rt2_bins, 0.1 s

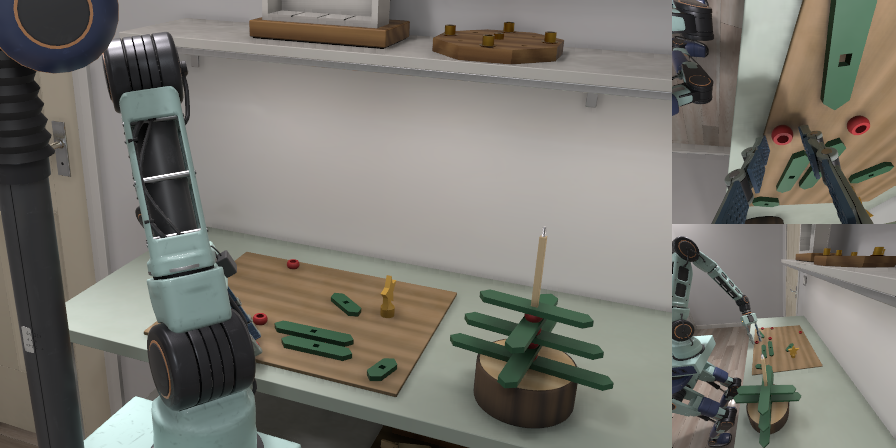R 386 135 34, 24 -42 -88, 86 51 0, 44. Base. Camera -661 -467 746, 85 36 -38, 39 -92 2

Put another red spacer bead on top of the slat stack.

0 128 128 128 128 128 128 222 128 128 128
